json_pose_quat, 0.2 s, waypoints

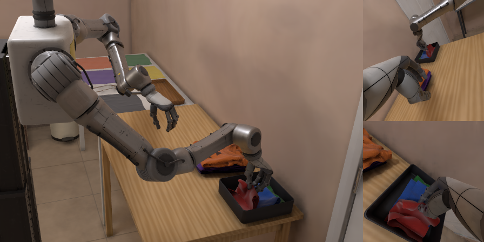R 730 -158 858, -25 -3 -97, 96 12 -26, 0, tips 18 45 133, 24 61 135, 6 61 134, -11 57 131. L 464 169 962, 10 -9 -99, -74 66 -14, 35, tips 14 -25 134, 25 -76 135, 6 -76 135, -11 -77 131. Base. Camera 149 -1330 1747, 23 87 -44, 97 -23 4
{"right": {"position": [0.730, -0.158, 0.858], "rotation": [0.085, -0.657, -0.743, 0.096], "gripper": 0.000, "thumb": [0.018, 0.045, 0.133], "index": [0.024, 0.061, 0.135], "middle": [0.006, 0.061, 0.134], "ring": [-0.011, 0.057, 0.131]}, "left": {"position": [0.464, 0.169, 0.962], "rotation": [0.028, -0.407, 0.911, -0.063], "gripper": 0.035, "thumb": [0.014, -0.025, 0.134], "index": [0.025, -0.076, 0.135], "middle": [0.006, -0.076, 0.135], "ring": [-0.011, -0.077, 0.131]}, "base": [0.000, 0.000, 0.000]}

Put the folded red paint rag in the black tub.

{"right": {"position": [0.738, -0.156, 0.858], "thumb": [0.019, 0.059, 0.127], "index": [0.024, 0.052, 0.131], "middle": [0.006, 0.057, 0.132], "ring": [-0.011, 0.058, 0.131]}, "left": {"rotation": [0.026, -0.406, 0.911, -0.058], "thumb": [0.014, -0.026, 0.134], "middle": [0.006, -0.077, 0.135]}, "base": [0.001, 0.000, 0.000]}
